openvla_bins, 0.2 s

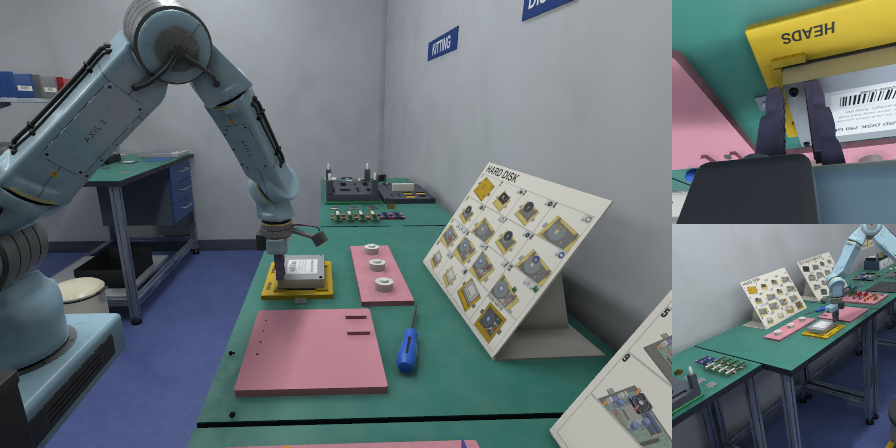R -121 107 854, 2 96 29, -2 -29 96, 16. Base. Camera 1219, 0 -96 -29

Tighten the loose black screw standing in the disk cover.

129 128 129 128 105 121 57 128 128 128
